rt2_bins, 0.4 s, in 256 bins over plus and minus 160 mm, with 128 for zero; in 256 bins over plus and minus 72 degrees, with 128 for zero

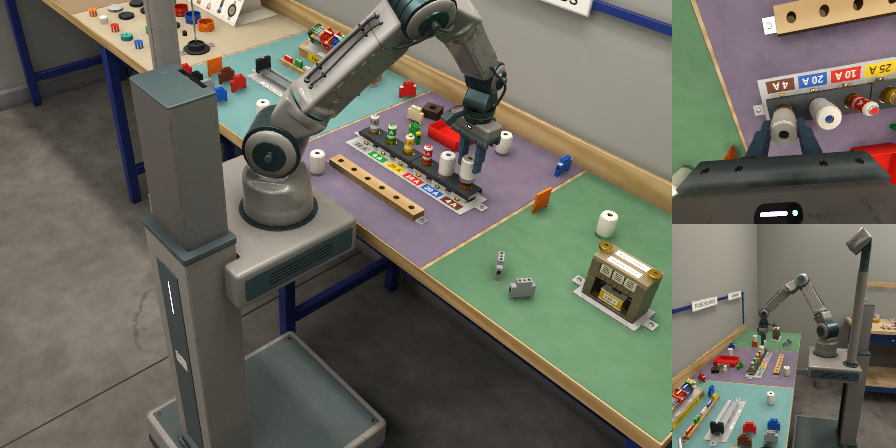R 509 -135 100, 1 0 -100, 7 100 0, 36. Base. Camera -608 -948 968, 52 59 -62, 77 -64 3

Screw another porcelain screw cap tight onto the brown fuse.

0 128 128 116 128 128 128 195 128 128 128
